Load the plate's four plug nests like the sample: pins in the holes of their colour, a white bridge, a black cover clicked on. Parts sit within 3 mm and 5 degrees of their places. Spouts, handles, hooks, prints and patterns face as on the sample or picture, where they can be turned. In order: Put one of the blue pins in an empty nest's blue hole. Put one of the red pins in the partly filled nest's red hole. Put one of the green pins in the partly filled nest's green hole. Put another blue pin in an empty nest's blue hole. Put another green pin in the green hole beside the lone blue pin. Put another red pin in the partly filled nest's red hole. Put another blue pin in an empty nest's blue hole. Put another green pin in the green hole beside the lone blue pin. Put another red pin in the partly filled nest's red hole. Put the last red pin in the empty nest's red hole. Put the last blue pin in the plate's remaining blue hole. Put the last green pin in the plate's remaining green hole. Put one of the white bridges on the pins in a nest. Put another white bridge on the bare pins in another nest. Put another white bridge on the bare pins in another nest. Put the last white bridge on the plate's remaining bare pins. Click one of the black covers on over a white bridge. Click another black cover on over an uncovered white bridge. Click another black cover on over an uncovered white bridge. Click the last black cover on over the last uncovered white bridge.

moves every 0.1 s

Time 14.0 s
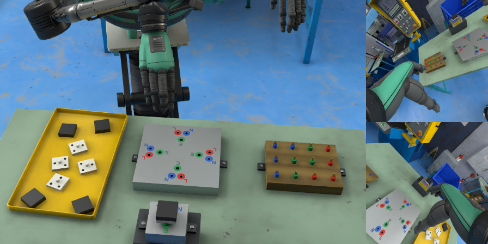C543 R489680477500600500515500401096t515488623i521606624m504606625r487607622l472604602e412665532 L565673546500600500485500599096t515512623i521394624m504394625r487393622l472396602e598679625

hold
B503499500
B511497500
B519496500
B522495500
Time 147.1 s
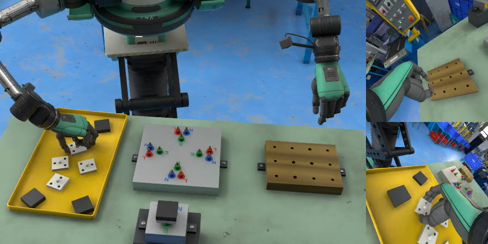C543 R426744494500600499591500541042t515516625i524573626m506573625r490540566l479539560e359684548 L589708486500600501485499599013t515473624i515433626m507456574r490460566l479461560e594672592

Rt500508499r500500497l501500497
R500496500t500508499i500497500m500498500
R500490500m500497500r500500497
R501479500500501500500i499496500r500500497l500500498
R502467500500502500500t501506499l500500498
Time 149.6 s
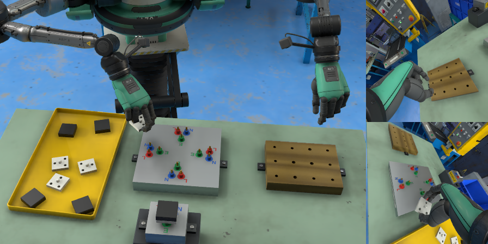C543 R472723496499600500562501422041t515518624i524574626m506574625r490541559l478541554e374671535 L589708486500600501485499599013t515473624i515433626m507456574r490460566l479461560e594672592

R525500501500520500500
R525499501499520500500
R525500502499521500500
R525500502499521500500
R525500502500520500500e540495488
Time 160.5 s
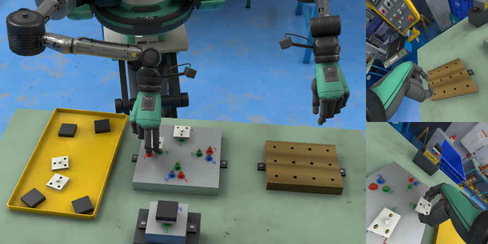C543 R481729483499600500492500400041t515518624i524573625m507573625r490541559l478541553e399672524 L589708486500600501485499599013t515473624i515433626m507456574r490460566l479461560e594672592

hold
hold
R499500500500501500500
R499500500
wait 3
R499501501500499500500
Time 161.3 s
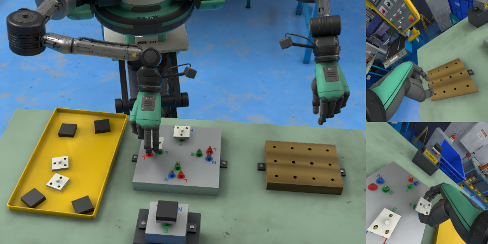C543 R480729483499600500491500400041t515518624i524573625m507573625r490541559l478541553e399672524 L589708486500600501485499599013t515473624i515433626m507456574r490460566l479461560e594672592

R499503501
R499505501500499500500
R500506501
R500506501
R500506500
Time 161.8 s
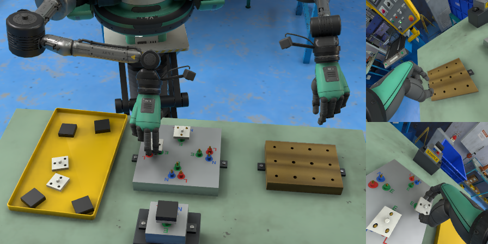C543 R480731483499600500492500400041t515518624i524573625m507573625r490541559l478541553e399673524 L589708486500600501485499599013t515473624i515433626m507456574r490460566l479461560e594672592

R500506500
R499505500
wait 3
Rt500504500i500498500m500498500
R500499500t500501500i500499500m500499500
R500498500t500499500i500501500m500501500
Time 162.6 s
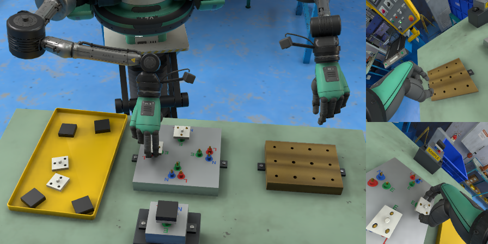C543 R480733483499600500492500400041t515517624i524574625m507574625r490541559l478541553e399674524 L589708486500600501485499599013t515473624i515433626m507456574r490460566l479461560e594672592

R500497500t500499500i500502500m500502500
R500493501t500498500i500503500m500503500
R499487500t500497500i500503500m500503500
R495478498500501500500t500495500i500506500m500506500r500500502l500500502
R488473496500502500500r500498503l500499504e489486504
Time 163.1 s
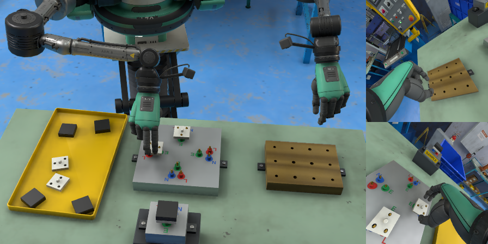C543 R479728483499600500492500400049t515514624i524578625m507578625r490541559l478541554e398672524 L589708486500600501485499599013t515473624i515433626m507456574r490460566l479461560e594672592

R472477491500504500500t500498500r500498503e479488507
R458484486500506500500r500499503l501499503e471494510
R450492483500508500500l501499503e465499513
R448496483500508500500r500500502l501500502e465500515
R448500483500508500500r500500502e469501515
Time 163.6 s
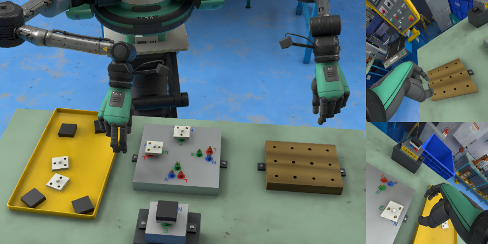C543 R459721476500600500481500402055t515512624i524581625m507581625r490539564l479539559e383669530 L589708486500600501485499599013t515473624i515433626m507456574r490460566l479461560e594672592

R448500483500508500500l500500501
R448499483500508500500r500501501
R448500483500508501500r500501501
R449502483500508501500
R451506484500508500500e481502515
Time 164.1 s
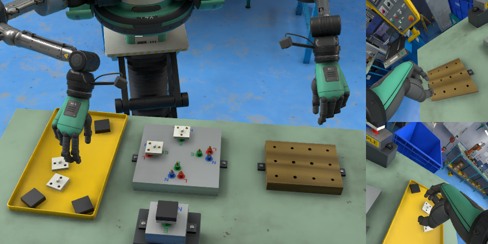C543 R433721467499600500468500405055t515512624i524581625m507581625r490540566l478539560e369671538 L589708486500600501485499599013t515473624i515433626m507456574r490460566l479461560e594672592

R459514486500506500500
R468523489500505500500
R479531494
R487532496499502500500
R495526499
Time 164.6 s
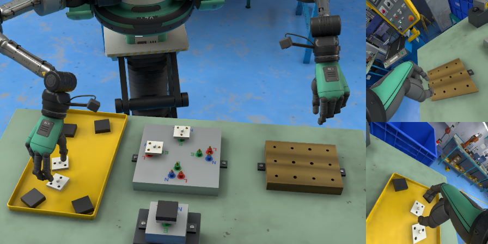C543 R418733462500600500461500408055t515512624i524581625m507581625r490540566l478539560e364675542 L589708486500600501485499599013t515473624i515433626m507456574r490460566l479461560e594672592

R499518500
R500508500
R500503500
R500500500
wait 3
R500501500
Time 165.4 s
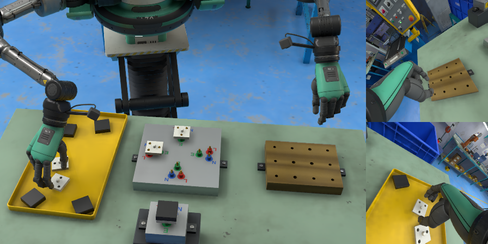C543 R417738462500600500460500408055t515512624i524581625m507581625r490540566l478539560e364677542 L589708486500600501485499599013t515473624i515433626m507456574r490460566l479461560e594672592

R500503501
R500505501
R501505500
R501506500
R500506500
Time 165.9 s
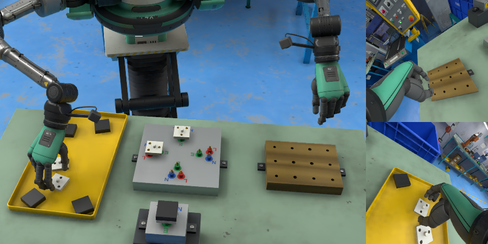C543 R418740462500600500460500408055t515512624i524581625m507581625r490540566l478539560e365678542 L589708486500600501485499599013t515473624i515433626m507456574r490460566l479461560e594672592

R499506501
R500506500
R500505500e502498498
R500504500
R500502500
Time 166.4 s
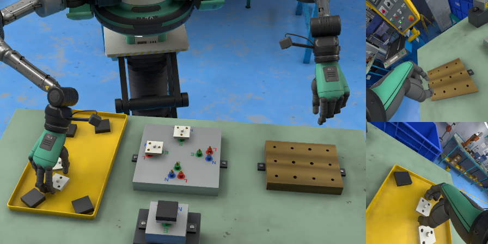C543 R418743462500600500460500408055t515512624i524581625m507581625r490540566l478539560e365678541 L589708486500600501485499599013t515473624i515433626m507456574r490460566l479461560e594672592

R500503501
R500503500
R500504501
R500500500m500501500
hold
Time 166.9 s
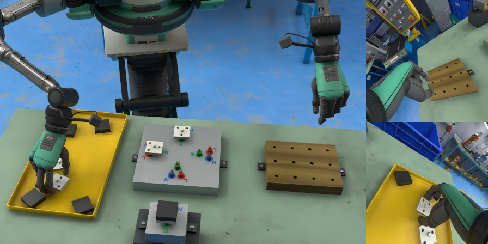C543 R418744462500600500460500408055t515512624i524581625m507582625r490540566l478539560e365678541 L589708486500600501485499599013t515473624i515433626m507456574r490460566l479461560e594672592

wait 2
Ri500501500
Rm499501500
Rt500505500i500495500m500495500
hold
R499500501t500505500
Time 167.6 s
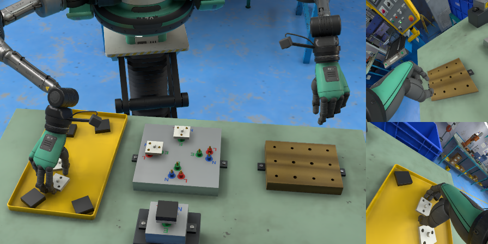C543 R418744462500600500460500408049t515514624i524578625m506579625r490540566l478539560e365678541 L589708486500600501485499599013t515473624i515433626m507456574r490460566l479461560e594672592

Rt500504500i500495500m500495500
Rt500504500i500495500m500495500
R500500500t500504500i500495500m500495500
Rt500499500i500495500m500495500
Rt500503500i499499500m500499500
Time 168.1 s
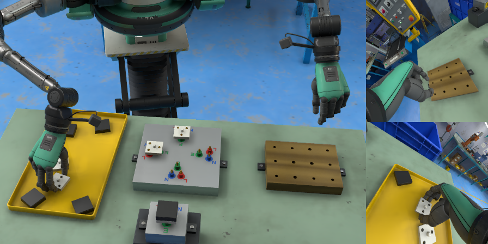C543 R418744462500600500460500408042t515516625i524573626m507573625r490540566l478539560e365678541 L589708486500600501485499599013t515473624i515433626m507456574r490460566l479461560e594672592

Rt500507499i499498499m500499499r500500497l501500497
R500500500
R500497500t500508499i500497499m500498499r500500497
R500491500m500497500r500500497l500500497
R501480500i500496500
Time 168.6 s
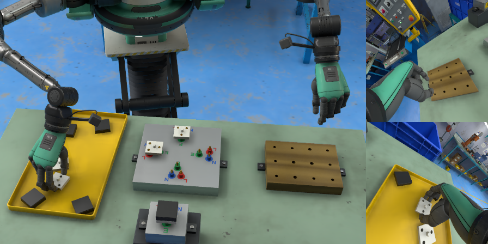C543 R418743462500600500460500408041t515518624i524573625m507574625r490540562l479539557e365678541 L589708486500600501485499599013t515473624i515433626m507456574r490460566l479461560e594672592

R502469500r500501498
R510461500500499500500t501506499r500501498l500501499
R523458501501497500500
R538463501501496500500e519484485
R549477501500494501500e528487479
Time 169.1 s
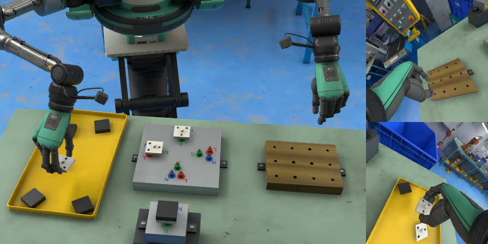C543 R426725463500600500463500407041t515518624i524573626m507573626r490541560l478540554e368672539 L589708486500600501485499599013t515473624i515433626m507456574r490460566l479461560e594672592

R556490502500493501500e533492477
R559498502500493500500e535497478
R559499502500493499500e538498479
R558500502500493499500e540499481
R558500503500493500500e542500483
